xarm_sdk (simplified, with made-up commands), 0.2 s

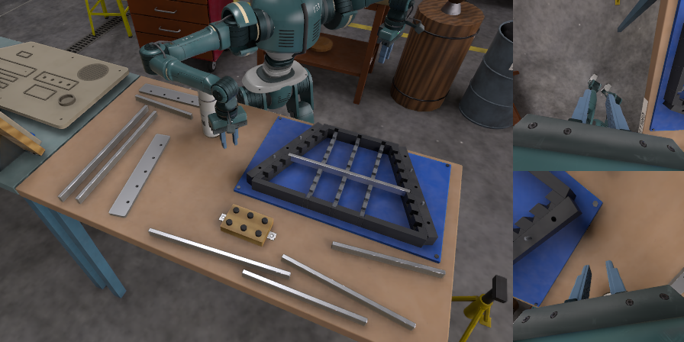R 372 -414 112, 1 0 -100, -6 -100 0, 28. L 325 246 209, 0 0 -100, 38 -92 0, 28. Base. Camera 1159 -727 936, -58 31 -75, 47 88 0
right.set_servo_cartesian([371.9, -413.9, 111.9, -179.8, -0.4, -3.5])
right.set_gripper_position(213)
left.set_servo_cartesian([324.9, 245.9, 209.1, -179.7, 0.1, 22.4])
left.set_gripper_position(217)
base.move(0.0, 0.0, 0.0)

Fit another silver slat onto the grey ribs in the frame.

right.set_servo_cartesian([338.9, -455.2, 110.9, -180.1, 0.3, -9.5])
base.move(0.0, 0.1, 0.0)
